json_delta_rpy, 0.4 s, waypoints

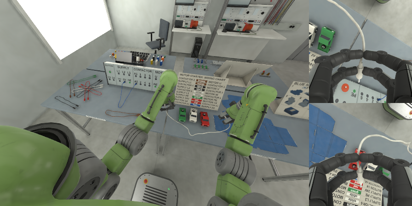R 527 -324 1099, 8 1 -100, -48 88 -3, 0, tips 19 -9 130, 18 5 129, -18 10 131, -18 -12 131. L 527 52 1106, 9 0 -100, -48 88 -4, 0, tips 18 11 129, 18 -3 131, -18 -11 133, -18 10 132. Base. Head 14 50. Camera 108 18 1653, 62 16 -77, 25 -97 0

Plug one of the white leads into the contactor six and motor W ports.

{"right": {"position": {"x": -2.6, "y": -46.1, "z": 22.0}, "rotation": {"roll": 1.0, "pitch": -0.2, "yaw": -16.1}, "thumb": {"thumb_x": -0.1, "thumb_y": 6.5, "thumb_z": -4.0}, "index": {"index_x": 0.0, "index_y": -9.7, "index_z": -6.1}, "middle": {"middle_x": 0.0, "middle_y": -16.2, "middle_z": -9.7}, "ring": {"ring_x": 0.0, "ring_y": 16.5, "ring_z": -9.3}}, "left": {"position": {"x": -9.1, "y": -20.9, "z": 16.0}, "rotation": {"roll": 1.6, "pitch": 0.3, "yaw": -16.3}, "thumb": {"thumb_x": 0.1, "thumb_y": -7.4, "thumb_z": -4.3}, "index": {"index_x": 0.0, "index_y": 13.7, "index_z": -10.3}, "middle": {"middle_x": 0.0, "middle_y": 20.0, "middle_z": -12.1}, "ring": {"ring_x": 0.0, "ring_y": -20.6, "ring_z": -12.4}}, "base": {"forward": -0.1, "left": -0.2, "turn_left": 0.0}}
